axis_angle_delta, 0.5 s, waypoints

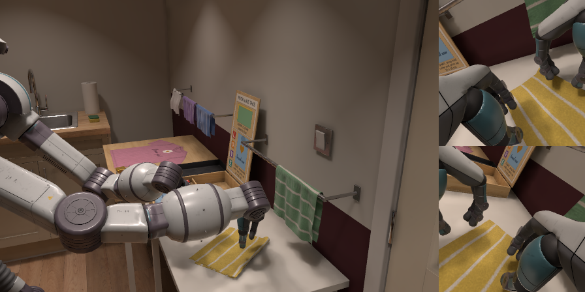R 910 -165 872, -11 12 -99, 46 89 6, 35, tips 21 30 154, 29 86 155, 6 86 155. L 803 -74 873, 14 -7 -99, -82 -57 -7, 35, tips 21 -30 153, 30 -86 154, 6 -86 154. Base. Camera 693 -1215 1543, 12 94 -31, 99 -13 -1

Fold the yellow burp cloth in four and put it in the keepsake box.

right position: 0.9 -0.2 -4.0; rotation: -0.22 0.21 -0.95 2.1; gripper: 3.6; thumb: 0.0 0.0 0.0; index: 0.0 0.0 0.0; middle: 0.0 0.0 0.0
left position: 3.3 -1.8 -3.9; rotation: -0.61 0.37 -0.70 0.8; thumb: 0.0 0.0 0.0; index: 0.0 -0.1 0.0; middle: 0.0 0.0 0.0
base: 0.0 0.0 0.0
